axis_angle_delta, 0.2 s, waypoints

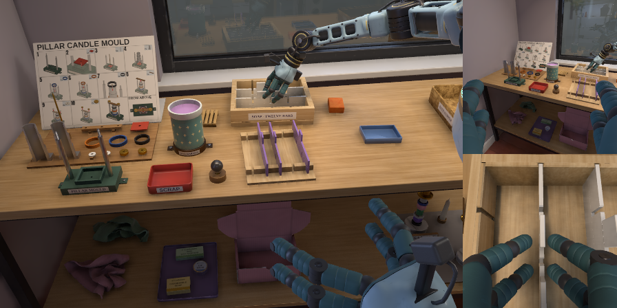R 583 -531 74, 49 11 -86, 27 -96 3, 15, tips 19 -15 131, 19 16 131, -19 16 131, -19 -15 131. L 315 357 349, 70 -71 -8, -72 -70 -3, 112, tips 19 66 131, 19 -66 131, -19 -66 131, -19 66 131. Base. Camera 319 673 677, 27 -78 -57, -95 -30 -5

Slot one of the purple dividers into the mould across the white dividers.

right position: 0.0 0.0 1.3; gripper: 1.6; thumb: 0.0 0.0 0.0; index: 0.0 -0.1 0.0; middle: 0.0 -0.1 0.0; ring: 0.0 0.0 0.0
left position: -0.1 0.1 0.0; rotation: -0.54 -0.83 0.08 0.1
base: 0.0 0.0 0.0
